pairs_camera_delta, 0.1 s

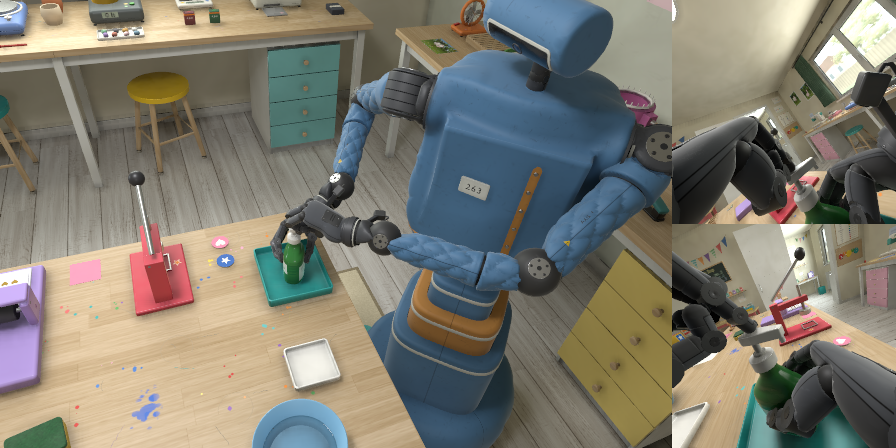R -104 79 1202, -6 97 -25, -100 -6 0, 43, tips 16 16 124, 26 74 124, 6 75 124, -15 74 121. L -95 2 1123, -70 29 65, 62 69 37, 0, tips 24 -44 80, 24 -48 124, 6 -44 75, -13 -40 67. Camera 938, 6 -74 -67

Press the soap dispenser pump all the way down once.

R: position x=+0 y=+0 z=+0 rotation rx=-0.1 ry=+0.1 rz=-0.1 grip=-14 thumb thumb_x=+4 thumb_y=+37 thumb_z=-11 index index_x=-2 index_y=-22 index_z=-6 middle middle_x=+0 middle_y=-13 middle_z=-4 ring ring_x=+0 ring_y=-6 ring_z=-1 | L: position x=+0 y=+10 z=+9 rotation rx=-0.1 ry=+0.0 rz=-0.2 thumb thumb_x=+0 thumb_y=+0 thumb_z=+0 index index_x=+0 index_y=+1 index_z=+0 middle middle_x=+0 middle_y=+0 middle_z=+0 ring ring_x=+0 ring_y=+0 ring_z=+0
